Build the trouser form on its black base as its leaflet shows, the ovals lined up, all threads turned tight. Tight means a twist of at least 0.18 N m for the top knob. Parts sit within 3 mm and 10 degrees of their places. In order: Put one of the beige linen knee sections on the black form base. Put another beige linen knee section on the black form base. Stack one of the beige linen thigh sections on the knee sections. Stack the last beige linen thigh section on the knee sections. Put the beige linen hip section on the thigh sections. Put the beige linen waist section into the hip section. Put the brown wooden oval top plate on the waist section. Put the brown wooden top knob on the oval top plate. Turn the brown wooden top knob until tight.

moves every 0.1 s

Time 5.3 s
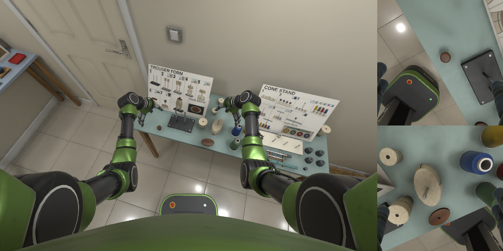C564 R554717373500600501577500436126t500425646i512574647m488574647e557652276 L444717373500600503576498565126t500575645i512426647m488426647e440653274

R500499499t500501500i500499500m500499500 L500499499t500499500i500501500m500501500
R501497501t500509500i500491500m500491500 L498496498t500491500i500509500m500509500
R502492505501500499500t500512500i500488500m500488500 L496490497501501500500t500488500i500512500m500512500
R504483512504499498500t500511500i500489500m500489500 L491477494503502501500t500489500i500511500m500511500
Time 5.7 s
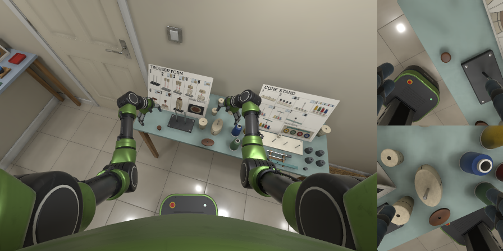C564 R554716374500600501577500436112t500435646i512563647m488563647e557651276 L443715373500600504576497565112t500565646i512436647m488436647e440653273

R507473520507497495500t500510499i500490499m500490499 L485463490505505503500t500489500i500511500m500511500
R509463528511496493500t500511500i500489500m500489500 L480450487506507504500t500489500i500511500m500511500
R511456534514495491500t500511500i500489500m500489500 L477441484508509505500t500489500i500511500m500511500
R512452538516494489500t500512500i500488500m500488500 L474437483509510505500t500489500i500511500m500511500
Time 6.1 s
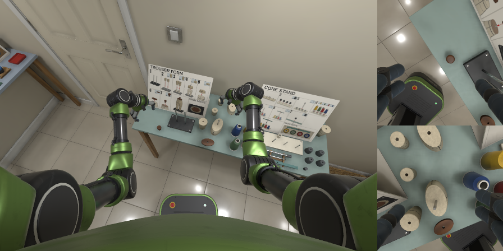C564 R558705384508599513579502439086t500448646i512551647m488551647e558650279 L437700369497599512581496558086t500552646i512449647m488449647e439654268

R513450540517494489500t500511500i500489500m500489500 L474435483509510506500t500498500i500500499m500500499
R513449541517494488500t500511500i500489500m500489500 L474436483509510506500t500491500i500507500m500507500
R513449541518494488500t500502500i500499500m500499500 L475438484508510506500t500497500i500504500m500504500
R512451539517494489500t500510499i500492499m500492499 L479448486507508504500t500496499i500505500m500505500
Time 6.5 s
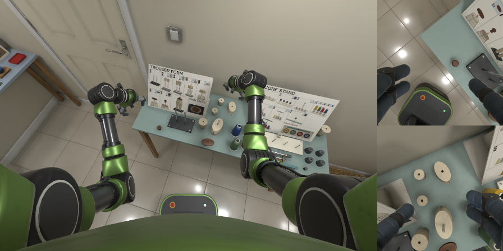C564 R562689398518593532584502445067t500458646i512541647m488541647e558648284 L428680364492597522587496549073t500545646i512455647m488455647e438655264

R512454536516494490500t500504500i500496500m500496500 L484461490505506503500t500491499i500507500m500507500
R510462530513495491500t500505500i500495500m500495500 L490475493503504502500t500479496i500516498m500516498
R508471522510497493500t500509499i500493500m500493500 Lt500501500i500501500m500501500
R505482514507498496500t500520495i500485497m500485497 Li500496500m500496500
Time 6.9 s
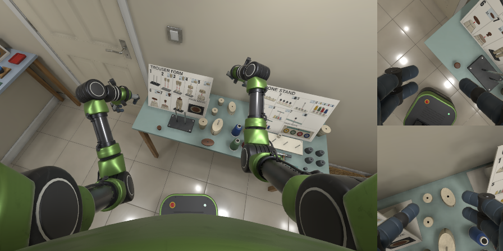C564 R565677408525586545586502450049t500468645i512534647m488534647e558646288 L425672363491596526589496545056t500536645i512463646m488463646e437655265

R502490506t500499500i500499500m500499500
hold
Ri500507501m500507501
hold
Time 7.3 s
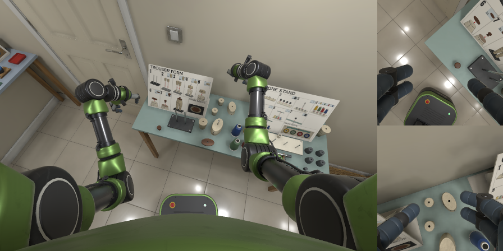C564 R565676409525584547587502451053t500464645i512534646m488534646e558646289 L425672363491596526589496544069t500544645i512458646m488458646e437655265

hold
hold
hold
hold
R501499498 L500499498
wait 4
R500500499 L500500499
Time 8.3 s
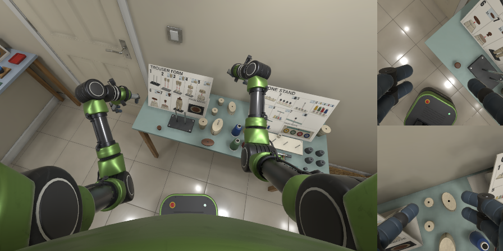C564 R566676409525584547587502450054t500464645i512535646m488535646e558646289 L425672362491596526589496545069t500544645i512458646m488458646e437655265

R500504499e500505502 L500504499e500505501
R500510499e500511502 L500511499e500512501
R500518499e500519502 L501518498e500519501
R500524499e500524501 L501524499e500524501
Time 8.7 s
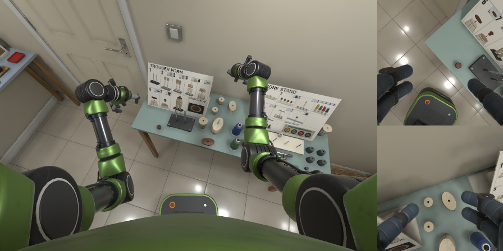C564 R566676409525584547587502450054t500464645i512535646m488535646e558645289 L425672362491596526589496545069t500544645i512458646m488458646e437654265

R500530499e500527501 L500530499e500527499
R500533499e500528500 L500533499e500528499
R500531498e500528501 L500532499e500528499
R500529498e500528501 L500529499e500528500
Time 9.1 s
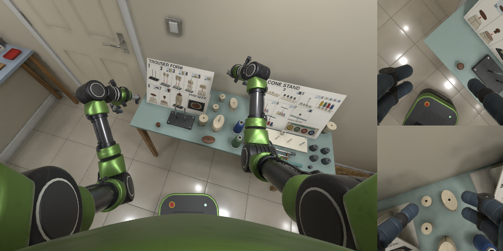C564 R566677408525584547587502450054t500464645i512535646m488535646e558645288 L425673362491596526589496545069t500544645i512458646m488458646e437654264

R500528498e500528501 L500528499e500528501
R500528499e500528502 L500528498e500528501
R500527499e500528502 L500527499e500528501
R500527499e500527502 L500527499e500528501
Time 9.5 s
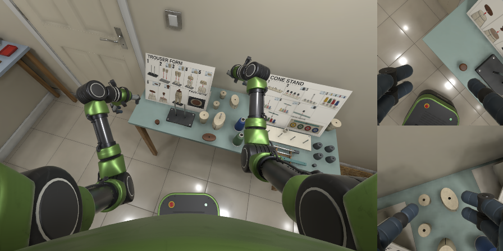C564 R566677409525584547587502450054t500464645i512535646m488535646e558645288 L425673362491596526589496545069t500544645i512458646m488458646e437654264

R500526499e500527502 L500526499e500528501
R500527499e500527502 L500527499e500528501
R500527499e500527502 L500528499e500528501
R500528499e500527502 L500528499e500528501
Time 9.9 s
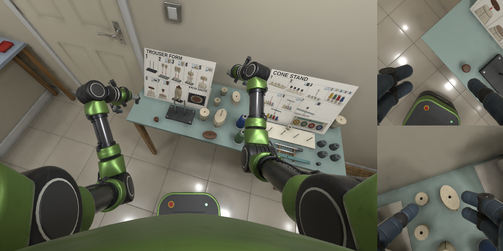C564 R566677409525584547587502450054t500464645i512535646m488535646e558645288 L425673362491596526589496545069t500544645i512458646m488458646e437654264

R500527499e500527501 L500528499e500528501
R500527499e500527502 L500527499e500528501
R500526499e500527501 L500526499e500528501
R500527499e500527501 L500527499e500528501
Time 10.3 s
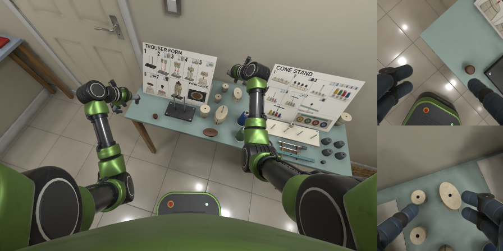C564 R566677409525584548587502450054t500464645i512535646m488535646e558645288 L425673362491596526589496545069t500544645i512458646m488458646e437654264

R500526499e500527501 L500526499e500528501
R500526499e500527502 L500526499e500528501
R500523499e500527502 L501523499e500528502
R500518499e500524502 L501518499e499525503
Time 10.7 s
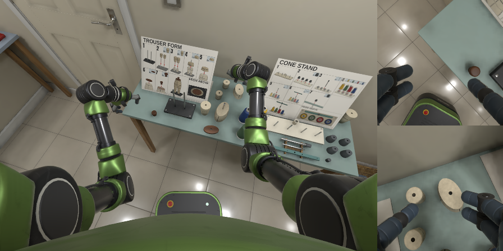C564 R566676409525584547587502451054t500464645i512535646m488535646e558645289 L425673362491596526589496545069t500544645i512458646m488458646e437654264

R500512499e500517502 L500512499e499517503
hold
L500502499
hold
hold
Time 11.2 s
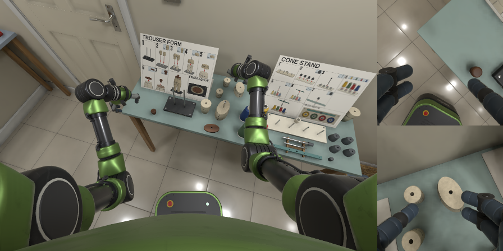C564 R566675409525584548587502451054t500464645i512535646m488535646e558646289 L425671362491596526589496544069t500544645i512458646m488458646e437655265

R497503501501500499500
R492506505502499498500
R483511511505498496500
R475516516508497494500
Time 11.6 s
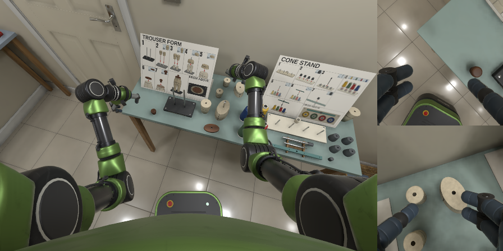C564 R563677410526583549587501451054t500464645i512535646m488535646e557646289 L425672362491596526589496545069t500544645i512458646m488458646e437655265

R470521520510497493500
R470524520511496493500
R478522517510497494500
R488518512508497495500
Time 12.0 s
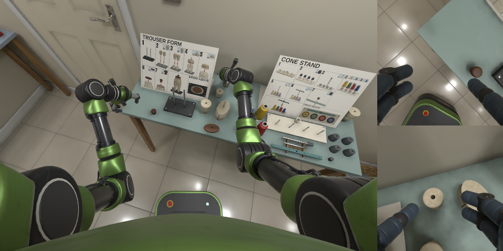C564 R555684417530575559589500454054t500464645i512535646m488535646e554645290 L425672362491596526589496545069t500544645i512458646m488458646e437655265

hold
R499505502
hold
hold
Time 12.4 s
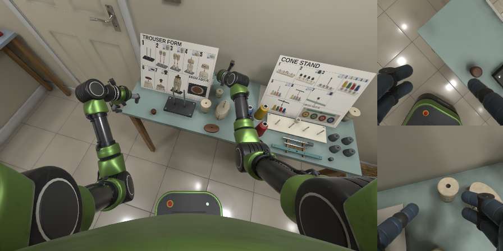C564 R553687419531572562590499456054t500464645i512535646m488535646e553645290 L425672362491596526589496545069t500544645i512458646m488458646e437655265

hold
R499497494500499500500 L504496501501500500500t500496500i500504500m500504500
R499495486500497500500 L509491503t500495500i500505500m500505500
R500493473500492500500 L518482508503501502500t500495500i500505500m500505500
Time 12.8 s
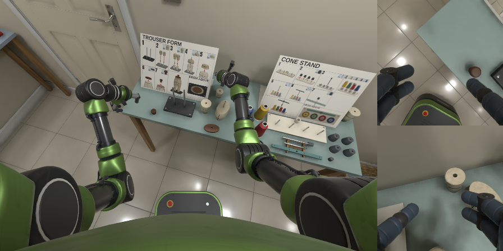C564 R553686418530572563590499457054t500464645i512535646m488535646e553646288 L426671363491596527589496545063t500541645i512460646m488460646e437655265

R503492462500486500500 L527474512505501503500t500495500i500505500m500505500
R506490454500481500500 L535467516507502503500t500491499i500506500m500506500
R508488450500478501500 L541462519507502504500t500498500i500502500m500502500
R509487449500477500500 L542461519507502504500t500492499i500507499m500507499
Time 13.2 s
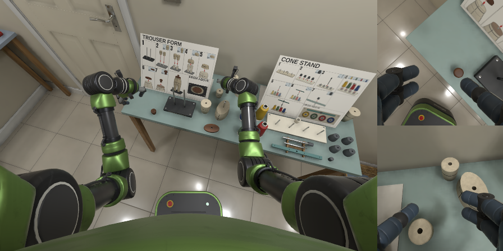C564 R554683405519572567596499473054t500464645i512535646m488535646e556651277 L436662368488594532590496543051t500534645i512466646m488466646e439654269

R509485450500476500500 L539464518507502503500t500502500i500499500m500499500
R507483451500476500500 L530472513506501502500
R504480453500476500500 L521480509t500504501
R496477456500476500500 L512488505503500501500
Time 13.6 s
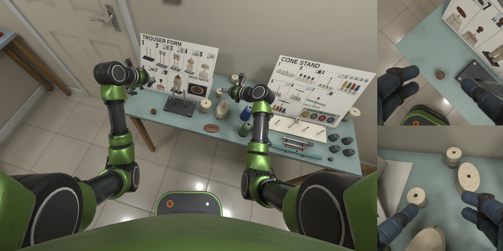C564 R556679390501572570600499499054t500464645i512535646m488535646e558654267 L446652373486591538591497541052t500535645i512466646m488466646e441652275

R487475460500476500500 L506493502
R477475466499476500500
R470477470499476500500
R469479470499476500500
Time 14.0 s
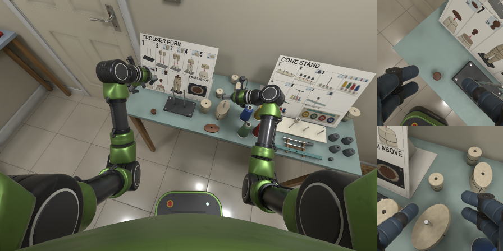C564 R550671378484572568597499524054t500464645i512535646m488535646e558655264 L447650374485591540591497541054t500536646i512465646m488465646e442652276

R471481469499477500500
R479484471500480500500
R487488476500485500500
R494493485
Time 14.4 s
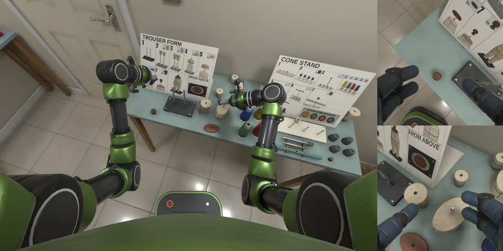C564 R542666369469572562589499545054t500464645i512535646m488535646e558655263 L448650374485591540591497541054t500536646i512465646m488465646e442652275

R497496492
hold
hold
hold
hold
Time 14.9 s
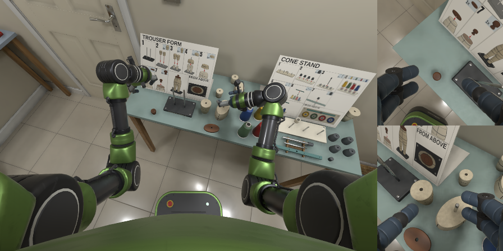C564 R541665367467572561588499548054t500464645i512535646m488535646e558655263 L448650374485591540591497541054t500536646i512465646m488465646e442652275

B502498495
B509490482
B517480465
B524472450
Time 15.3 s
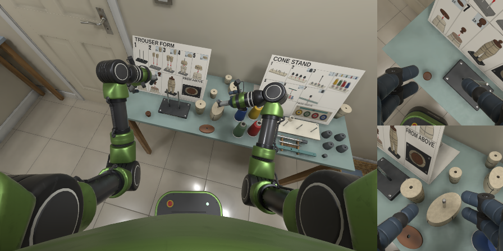C563 R543664368468572561588498548054t500464645i512535646m488535646e560655265 L449650375486591540591496541054t500536646i512465646m488465646e445652277

R506503502499499501500 B528467441
B528466439
B525469444
R498496495501500500500 B520476456
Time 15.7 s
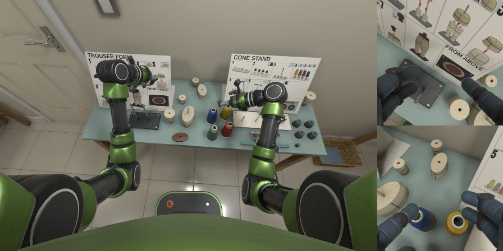C564 R541666366466572560587500549054t500464645i512535646m488535646e557655261 L447651373485591539591497541054t500536646i512465646m488465646e441652274

R497496495 B512486474
hold
hold
hold
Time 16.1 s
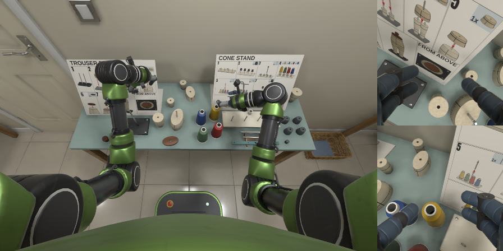C564 R541665367466572561587500549054t500464645i512535646m488535646e557655262 L447650373485591540591497541054t500536646i512465646m488465646e441652275

hold
hold
hold
hold
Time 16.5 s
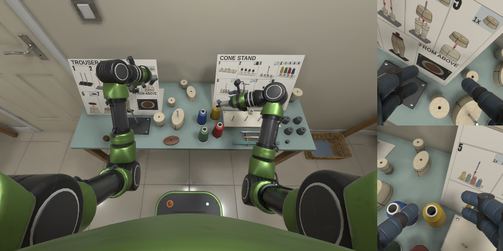C564 R541665367466572561587500549054t500464645i512535646m488535646e558655263 L447651374485591540591497541054t500536646i512465646m488465646e442652275

hold
hold
hold
hold
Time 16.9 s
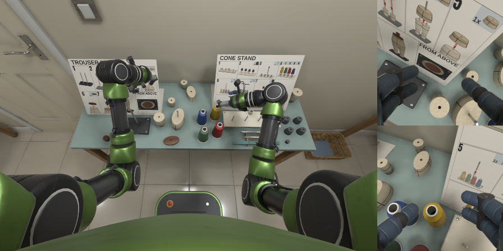C564 R542665367466572561587499549054t500464645i512535646m488535646e558655263 L448650374485591540591497541054t500536646i512465646m488465646e442652276

hold
hold
L505502502
L513506505501500500500
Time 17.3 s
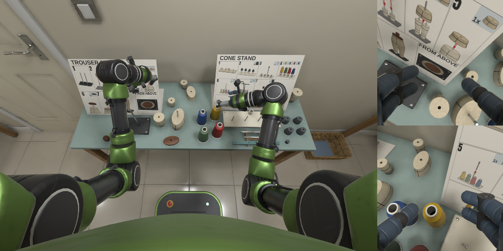C564 R541665367466572561587500549054t500464645i512535646m488535646e558655263 L448651374485591540591497541054t500536646i512465646m488465646e442652275

L529509508503501501500
L546511509505501503500
L559513512507502504500
L565516516508502504500
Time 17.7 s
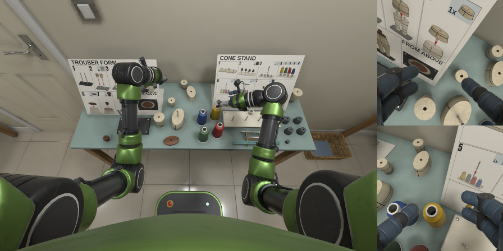C564 R542665367467572561587500549054t500464645i512535646m488535646e558655263 L460654378483589543591497540054t500536646i512465646m488465646e446652274

L563523523509502504500
L558529531509503504500
L550536539509503504500
L543540544510503504500
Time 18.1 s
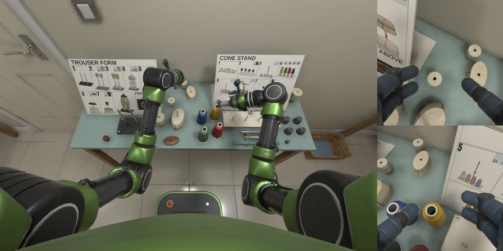C564 R541665367466572561587500549054t500464645i512535646m488535646e558655263 L478662387480584551592498538054t500536646i512465646m488465646e452651276

L536544548510503504500
L530546549510503504500
L524547548509502504500
L518545545509502504500
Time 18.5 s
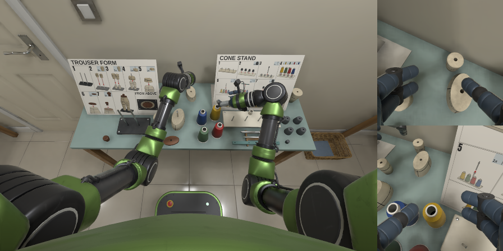C564 R541665367466572561587500549054t500464645i512535646m488535646e558655263 L489677403478577560594500535054t500536646i512465646m488465646e457648283

L512537536507502503500
L506527525506502502500
L501516514
hold
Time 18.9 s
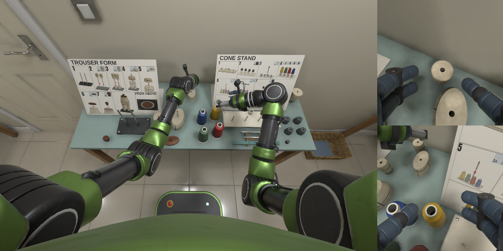C564 R541665367466572561587500549054t500464645i512535646m488535646e558655263 L493687413476572565594500534054t500536646i512465646m488465646e459644289

hold
hold
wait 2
L500499499
L500502500
